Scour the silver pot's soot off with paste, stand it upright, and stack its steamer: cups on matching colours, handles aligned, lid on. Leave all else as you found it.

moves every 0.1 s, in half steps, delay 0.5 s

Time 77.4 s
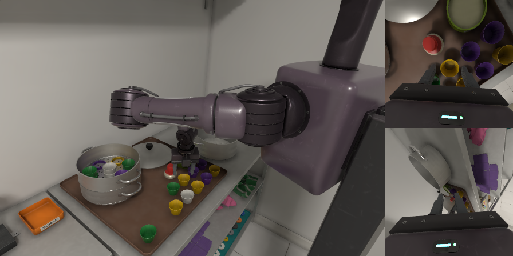C526 R595631485417553520529570434028e686586405 L495653447497599517599500516063e461552378

L500528497
L501530499
L500524500500500500485
L501514499
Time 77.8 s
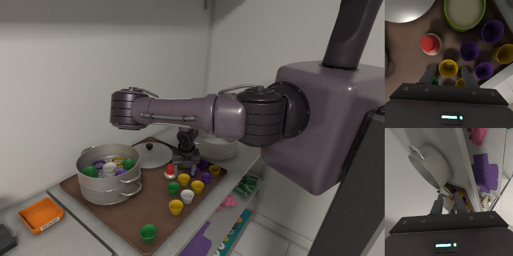C526 R595631485417553520529570434028e686586405 L496654447497598517599500516063e461553379

hold
hold
hold
hold
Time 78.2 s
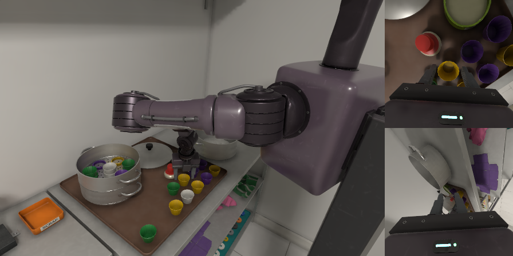C526 R595631485417553520529570434028e686586405 L496659447497599517599500516063e462555379

L499496499
L499480499500500500495
L499458499
L492434499
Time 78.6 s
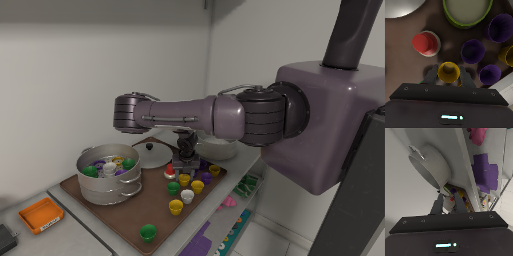C526 R595631485417553520529570434028e686586405 L496661447497599517599500516052e462556380

L476418500500498500500
L446416505500496500500
L422422508500494500500
L404428510500494500500
L397430511500494500500e494462476
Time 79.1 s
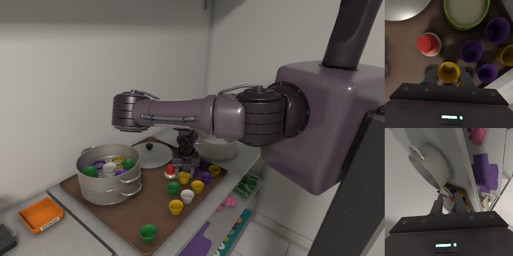C526 R595631485417553520529570434028e686586405 L496656447497599517599500516052e462554379

L396430512500494500500
L397430513500494500500
L396432512500492500500
L396436512500492500500e506464513
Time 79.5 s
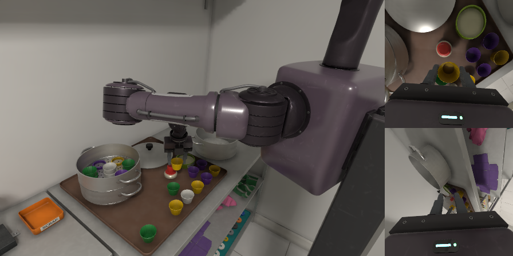C526 R595631485417553520529570434028e686586405 L482636449496598517598500519052e458544371

L393448512499492501500e511460528
L391460513500492503500
L403490514501494501500
L420526509501494501500
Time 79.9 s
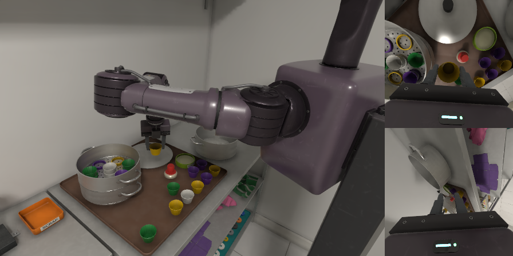C526 R595631485417553520529570434028e686585405 L459621451496598517597500524052e458537368

L437564505
L453588504501496501500
L474598501
L490592501
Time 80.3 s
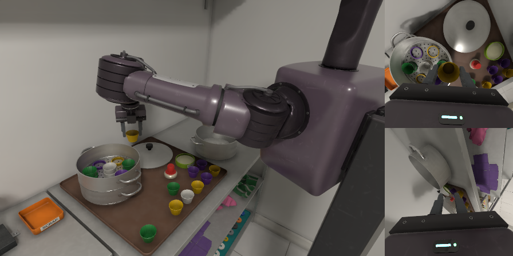C526 R595631485417553520529570434028e686586405 L438611454495599516596500529052e460531372

L499570499
L503544497
L502520496
L502504496
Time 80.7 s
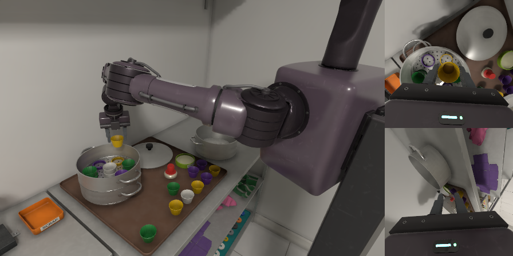C526 R595631485417553520529570434028e686586405 L423623456495599516595500532052e462538381

hold
hold
L503504500
L503512503
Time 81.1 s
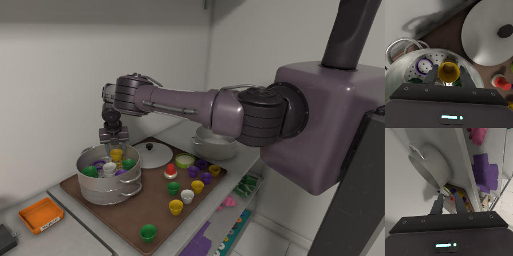C526 R595631485417553520529570434028e686586405 L421639456494598517595500533052e463546384

L503516503
L501514499500500500512
hold
hold
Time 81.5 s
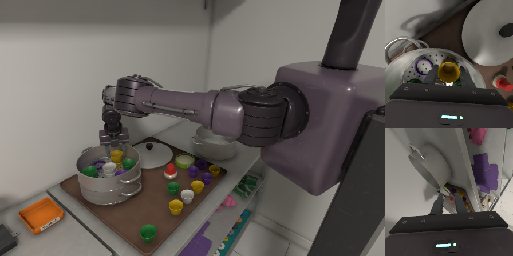C526 R595631485417553520529570434028e686586405 L421640456494598517594500533052e463547385

L501498499
hold
hold
L503494497
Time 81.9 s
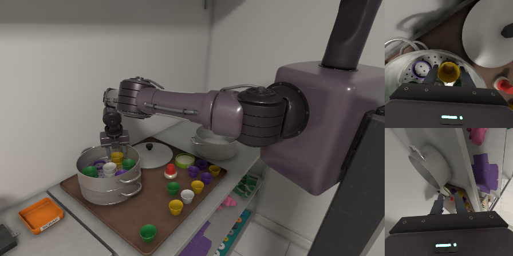C526 R595631485417553520529570434028e686586405 L421644457495598516595500533052e464548386

L502478496
L503458492
L516440478503498503500
L531430465505498506500
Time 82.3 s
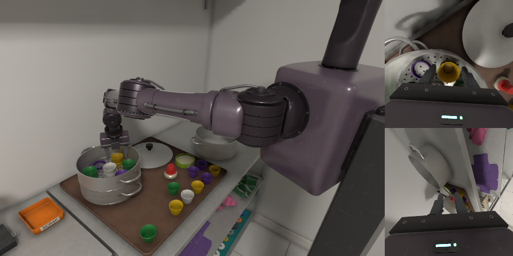C526 R595631485417553520529570434028e686586405 L421644457494598517595500533064e464549387

L552432465509498508500
L571444475511500509500
L591464497509502508500
L607484518510504505500
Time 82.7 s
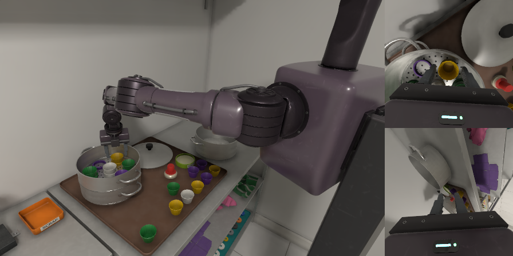C526 R595631485417553520529570434028e686586405 L422638456494598517594500533064e461544380

L614506533510504505500
L617522538507506505500
L618532537504508502500
L614540533504508499500e509514556
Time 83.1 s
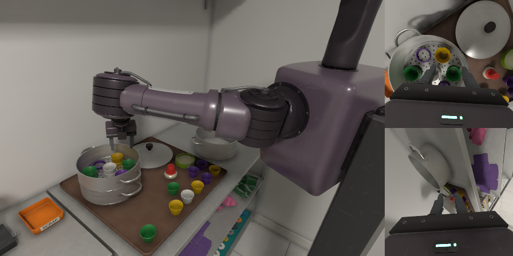C526 R595631485417553520529570434028e686586405 L432625450488597523594504534064e457539365

L613548528503510497500
L612552521503510497500
L611558511502510496500
L606562502502512496500
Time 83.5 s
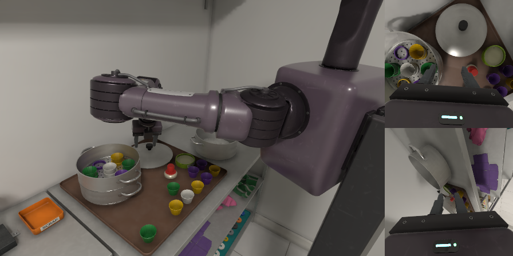C526 R595631485417553520529570434028e686586405 L459627458484594530595506531064e458541368

L594560492502512496500
L577554485500508494500
L553540485499506496500
L529528488
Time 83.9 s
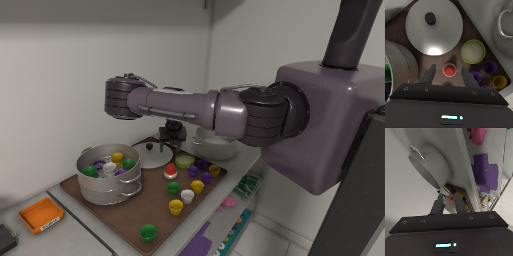C526 R595631485417553520529570434028e686586405 L484638464488594533597504524064e461547381

L512514492501502499500
hold
hold
hold
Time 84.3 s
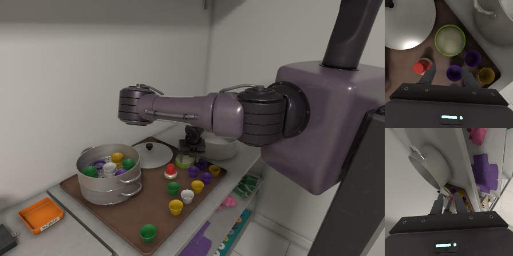C526 R595631485417553520529570434028e686586405 L504651463494594533599501517064e465555387

hold
hold
hold
L497498497
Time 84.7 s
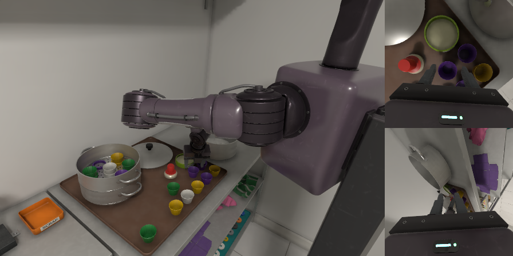C526 R595631485417553520529570434028e686586405 L506654462495594534599500515064e465556387

hold
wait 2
L499514499
L497530497e507512507
L499532496e507512507
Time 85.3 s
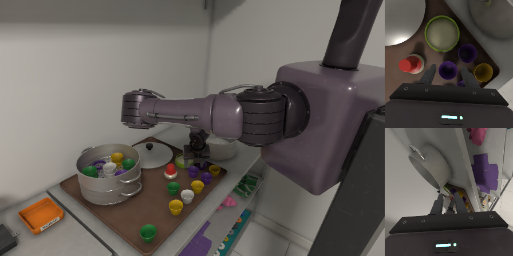C526 R595631485417553520529570434028e686586405 L506653462495594534599500515064e465556387

L497526497500500500485e505510506
L499516496
hold
hold
L499498499500500500494
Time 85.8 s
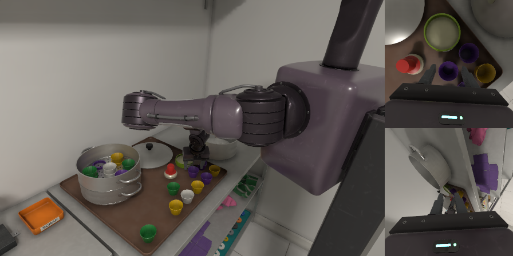C526 R595631485417553520529570434028e686586405 L506657462495594534599500515064e466557387

hold
L499494499
L500478497
L500456497
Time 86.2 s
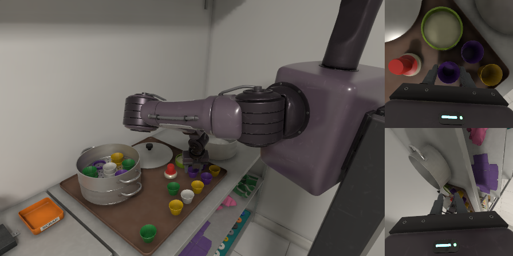C526 R595631485417553520529570434028e686586405 L506661462495594534599500515052e466559388

L495428497500498500500
L485404498500496500500
L465394494500492500500
L441394491500486500500
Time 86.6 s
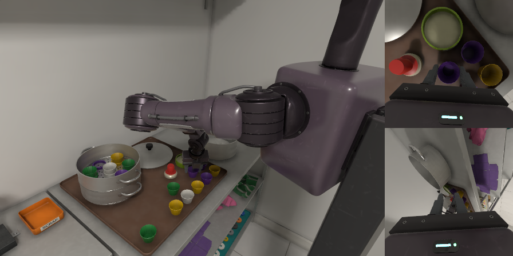C526 R595631485417553520529570434028e686586405 L505660462495594533599500515052e466558387

L416410486500478500500
L395432483500474500500e480462451
L382456484500472500500e486470451
L374472484500470500500
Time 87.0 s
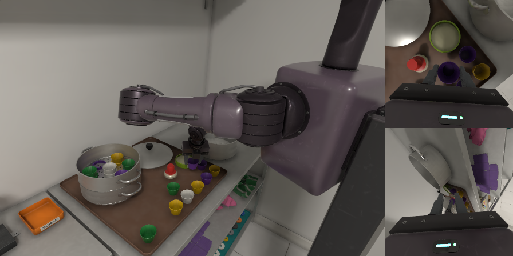C526 R595631485417553520529570434028e686586405 L504645462494594534599500517052e464552385

L371482483500468500500
L372486482500468500500
L372488482499468501500
L372488482500468503500
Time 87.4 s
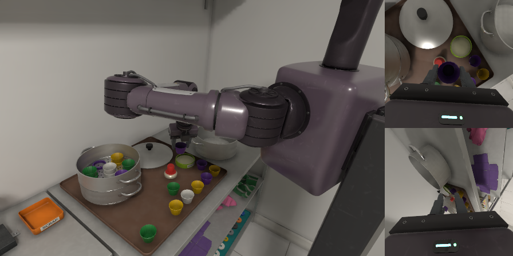C526 R595631485417553520529570434028e686586405 L483625459488594533594500534052e459540371

L374486484501468501500
L374488484500468500500
L375492482500470500500e503496524
L381504483500470503500e505500533
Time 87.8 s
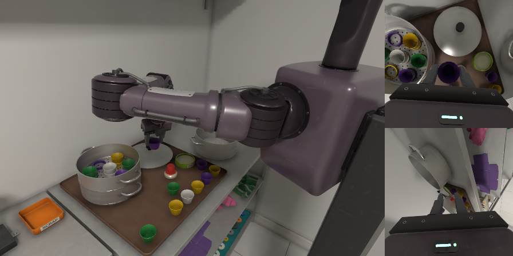C526 R595631485417553520529570434028e686586405 L455621455482594528583500556052e457540364

L400526487500474503500e507514539
L426552488501482501500e507526539
L454572493501488501500
L475580496500494503500
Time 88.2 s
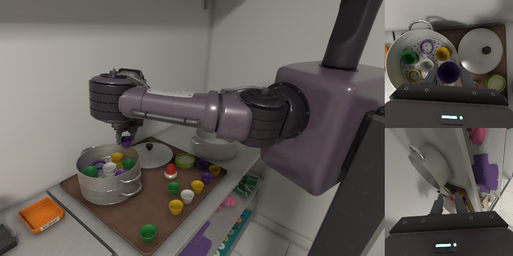C526 R595631485417553520529570434028e686586405 L429619452476594523569500572052e457540364

L492568497
L501544499
L504520499
hold
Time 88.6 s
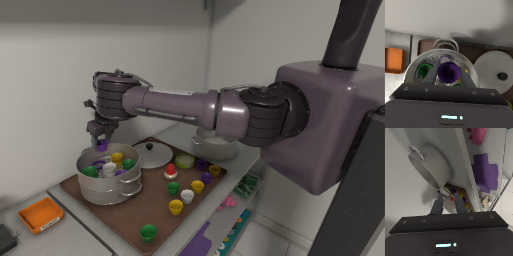C526 R595631485417553520529570434028e686585405 L405627448472594518553500585052e459544373

hold
hold
hold
hold
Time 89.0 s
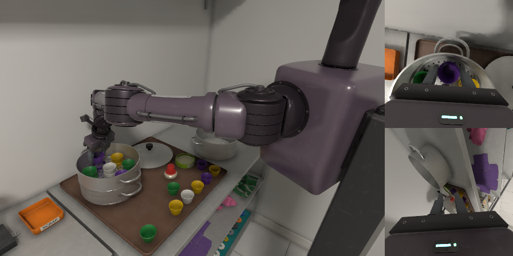C526 R595631485417553520529570434028e686585405 L403639448470594517552500586052e460549375

L504498499
hold
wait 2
L501506499
L500514497
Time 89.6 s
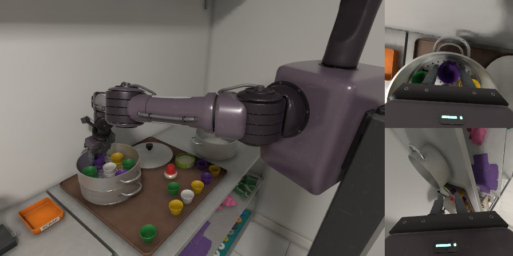C526 R595631485417553520529570434028e686585405 L403640448470594517552500585052e460549376

L499516499
L499512499500498500512
L501506499
hold
hold
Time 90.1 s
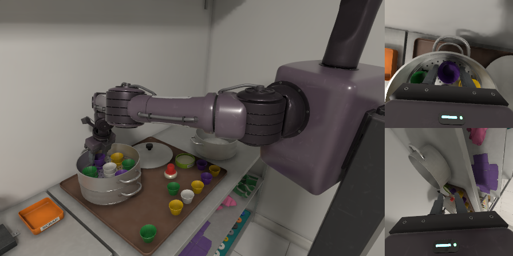C526 R595631485417553520529570434028e686585405 L403642448470594518552500585052e460550376

L502494496
L500480497
L503460497
L512440492499504499500
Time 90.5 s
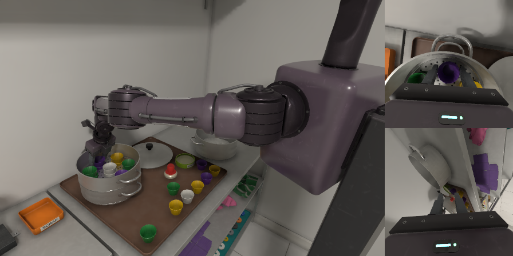C526 R595631485417553520529570434028e686585405 L403644449470594517551500586064e461551377

L525428486499506499500
L547434475496510496500
L570450462492516494500
L592460453491522492500
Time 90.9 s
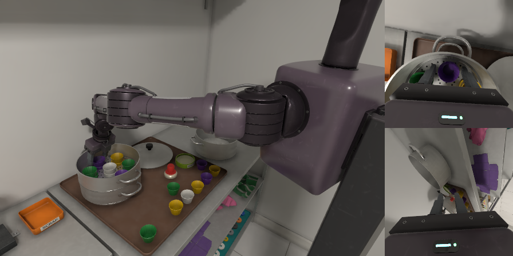C526 R595631485417553520529570434028e686585405 L403641448470594517551500586064e460550377

L605466447491524492500e495476437
L610472443489524491500
L611480442489526491500
L611494442489526491500
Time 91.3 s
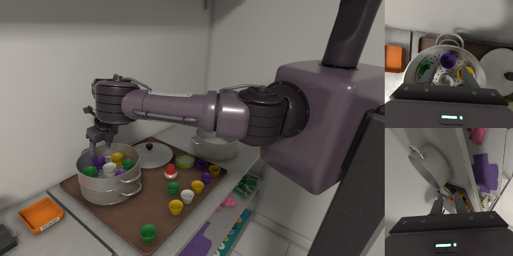C526 R595631485417553520529570434028e686585405 L411627445473595517557501582064e458543368

L611510442488526489500
L610532443488524489500
L606550444489524491500
L597564449491522492500
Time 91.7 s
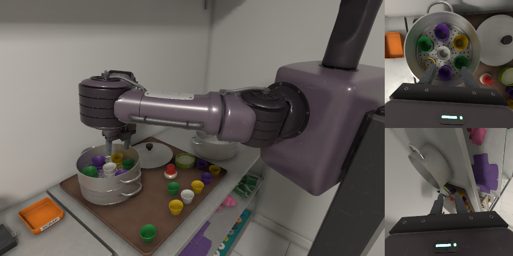C526 R595631485417553520529570434028e686586405 L433620434481597514571503571064e457539354

L589574453491520492500
L585580454492518491500e499520508
L582580457493518493500e498518513
L570570462495516494500
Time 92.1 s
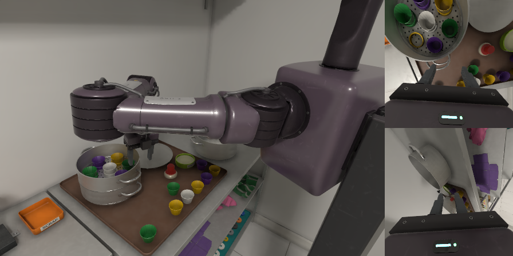C526 R595631485417553520529570434028e686586405 L457624422490599509583503556064e457540345

L562560467496514496500
L545544476497510497500
L528528483497506497500
L513512491
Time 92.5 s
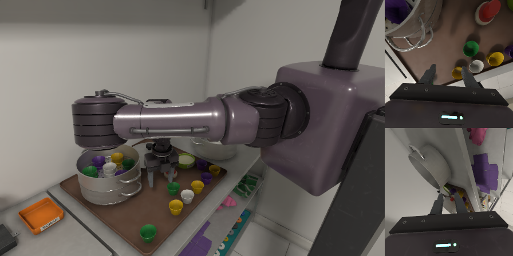C526 R595631485417553520529570434028e686586405 L479643411497600503591502540064e457546345

hold
hold
hold
hold
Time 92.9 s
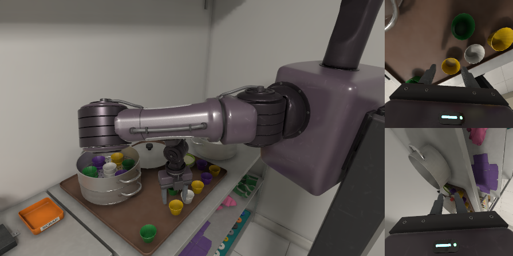C526 R595631485417553520529570434028e686586405 L489653405500600500594500533064e457550348

hold
hold
L499500499
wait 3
L501514504
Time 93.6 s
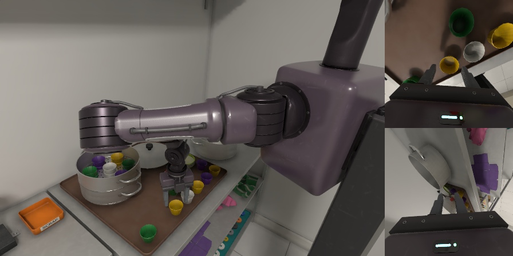C526 R595631485417553520529570434028e686586405 L490654405500600500594500533064e457550348

L499528508
L500530506
L501526501500500500485
L500516497
hold
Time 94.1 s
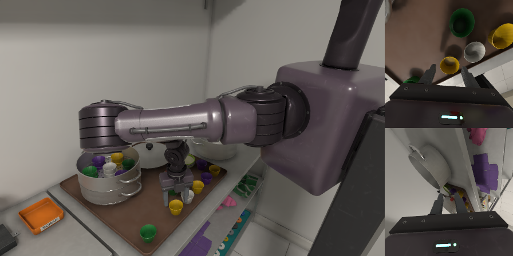C526 R595631485417553520529570434028e686586405 L490654405500600500594500533064e457550348

hold
L501498499
hold
L500496500500500500493
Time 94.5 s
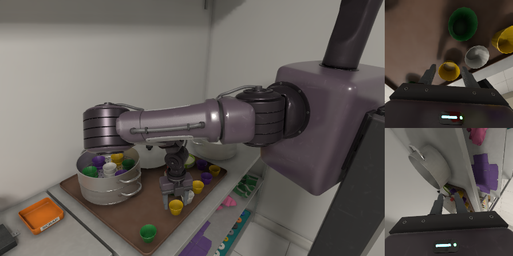C526 R595631485417553520529570434028e686586405 L489661407500600500594500533064e457553351

L500478500
L500456497
L496430498500502500500
L484410500
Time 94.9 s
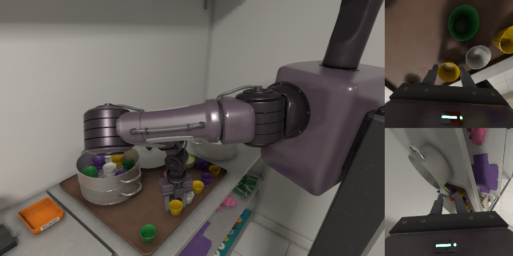C526 R595631485417553520529570434028e686586405 L489661406500600500594500533053e457553351

L461402505500506500500e500458470
L437404510500510500500
L411422514499512501500
L393444517499514501500
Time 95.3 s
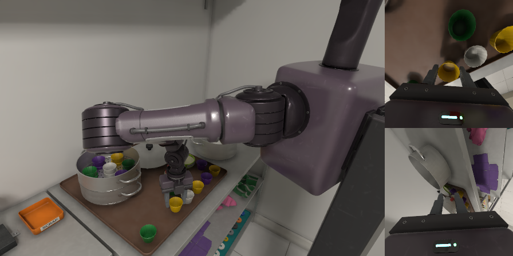C526 R595631485417553520529570434028e686586405 L489656406500600500594500533052e457551350

L384460520500516500500
L382468521500516500500e499470514
L381470519500518500500e498462531
L380470521501518501500e499460541
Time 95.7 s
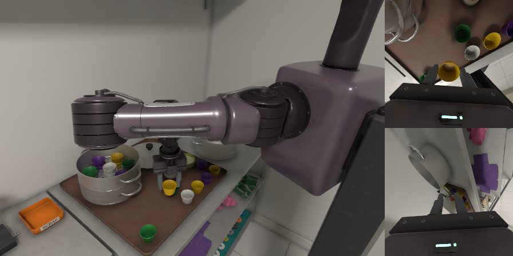C526 R595631485417553520529570434028e686586405 L478633408500600501596500527052e458542341

L384478520501516501500e498472549
L388488519500516503500e498484558
L410516516500514503500
L433544511501510501500
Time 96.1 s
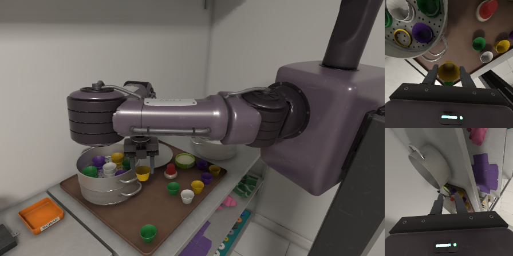C526 R594631485417553520529570434028e686586405 L456626412501600500599499517052e458539341

L459568504500506500500
L479578500
L494566500500502503500
L501544499
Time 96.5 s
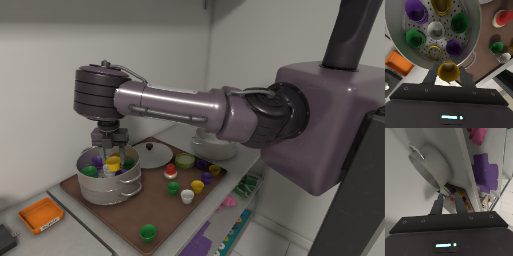C526 R595631485417553520529570434028e686586405 L427621417500600500600500503052e457532354

L504520499
hold
L501498499
hold
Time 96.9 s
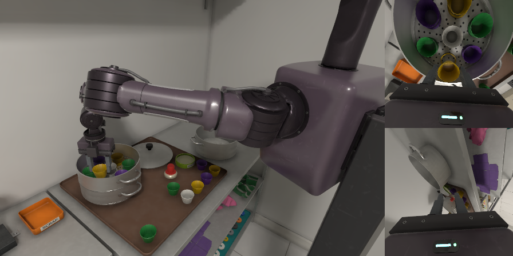C526 R594631485417553520529570434028e686586405 L418634418501600500600499499052e457537361

L501500499
L504506502
L504512504
L503514503
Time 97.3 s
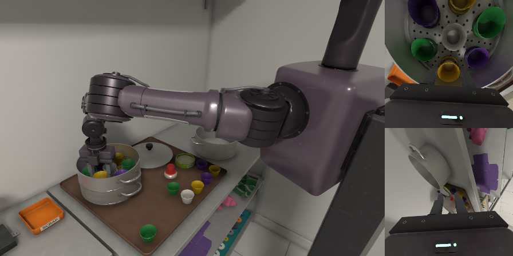C526 R595631485417553520529570434028e686586405 L418640418500600500600500498052e457540362

L503512500500500500511
L501506499
L501502499
hold
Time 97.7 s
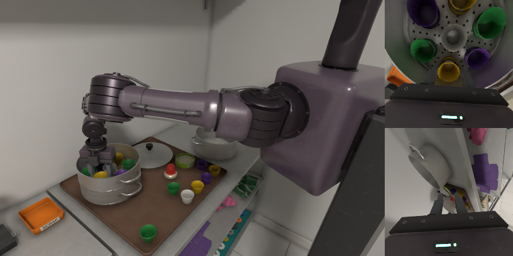C526 R595631485417553520529570434028e686586405 L418642419500600500600500498052e457541364

hold
hold
L501494499
L501478499
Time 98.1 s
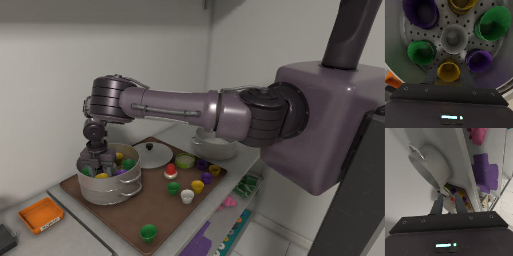C526 R595631485417553520529570434028e686586405 L418644419500600500600500498055e457542364

L503458500503498500500
L508436509503492500497
L513426521504484502500
L521434545507470505500
L528452566510456505500
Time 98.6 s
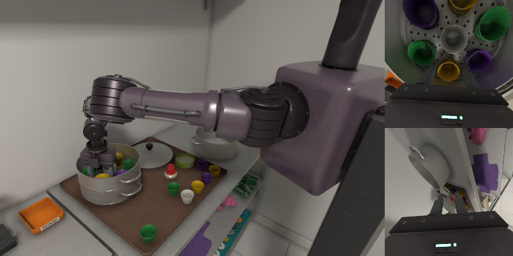C526 R595631485417553520529570434028e686586405 L418642419500600499600500498063e457541364

L535468579512448505474
L537480585514444507470
L537490585515442508500
L537502582515442508500
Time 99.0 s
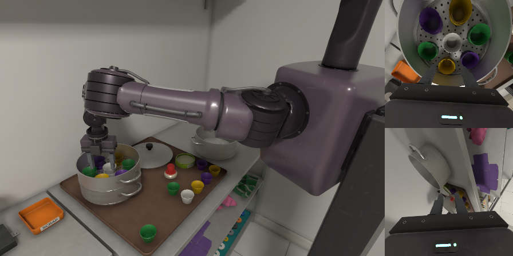C526 R595631485417553520529570434028e686586405 L420630423499600503600501508061e457537361

L538514579514446507500
L532520573511452506500
L524518554510462505500
L516512536508474503500
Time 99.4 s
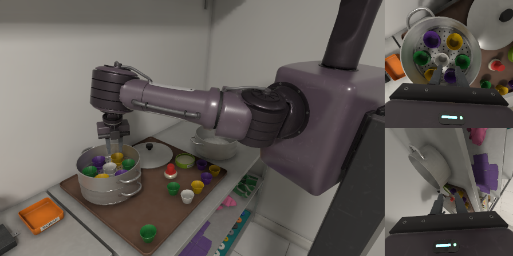C526 R595631485417553520529570434028e686586405 L428623444490599511586503552030e458536368

L508506515504488502500
hold
hold
hold
